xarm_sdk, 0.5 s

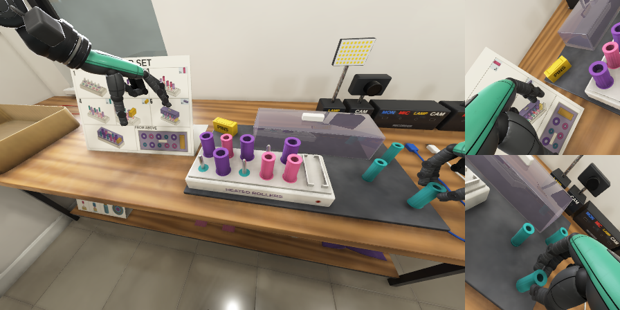R 471 -325 80, 1 0 -100, 99 13 1, 16, tips 15 31 124, 23 63 125, 6 62 125, -10 40 62, -21 39 56. L 536 303 187, 2 0 -100, -86 50 -1, 96, tips 15 9 124, 24 -103 125, 6 -102 125, -10 -40 66, -21 -39 60. Base. Camera 231 17 357, 70 17 -69, 18 -98 -6
right.set_servo_cartesian([470.8, -325.1, 80.4, 179.6, 0.0, 97.6])
right.set_gripper_position(146)
right.move_thumb(15.4, 30.9, 124.1)
right.move_index(23.5, 63.1, 125.1)
right.move_middle(6.0, 61.7, 125.0)
right.move_ring(-10.0, 40.2, 61.8)
right.move_little(-20.7, 39.2, 55.7)
left.set_servo_cartesian([536.5, 302.7, 186.9, -179.2, 0.4, -120.2])
left.set_gripper_position(850)
left.move_thumb(15.4, 9.0, 123.9)
left.move_index(24.2, -102.6, 125.3)
left.move_middle(6.2, -102.3, 125.3)
left.move_ring(-10.1, -40.5, 66.0)
left.move_little(-21.1, -39.0, 59.7)
base.move(0.0, 0.0, 0.0)

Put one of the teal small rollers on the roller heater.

right.set_servo_cartesian([473.3, -232.9, 139.3, 179.5, 0.2, 84.0])
right.set_gripper_position(14)
right.move_thumb(16.1, 40.7, 121.5)
right.move_index(22.6, 58.1, 123.5)
right.move_middle(5.8, 56.9, 123.3)
right.move_ring(-9.9, 40.6, 57.6)
right.move_little(-21.0, 40.2, 52.2)
left.set_servo_cartesian([536.6, 303.1, 186.7, -179.2, 0.4, -120.2])
left.move_thumb(15.5, 9.1, 123.9)
left.move_index(24.2, -102.7, 125.8)
left.move_middle(6.1, -102.0, 124.8)
left.move_ring(-10.1, -40.5, 66.2)
left.move_little(-21.6, -38.8, 59.8)
base.move(0.1, 0.0, 0.0)
